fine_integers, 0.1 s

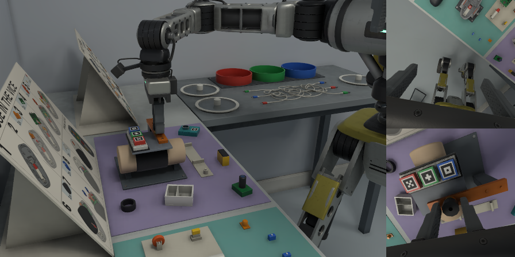R 436 -362 123, 0 0 -100, -49 -87 0, 34. L 382 130 391, 0 0 -100, 0 -100 0, 110. Base. Camera 888 267 454, -61 -68 -41, -74 67 -1
43650,-36218,12293,-30345,7996,-59,3416,38217,13043,39068,31412,18,0,11000,0,0,0

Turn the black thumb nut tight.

43660,-36218,12306,-30347,7988,-59,16,38219,13040,39065,31411,18,-2,11000,-16,1,-2
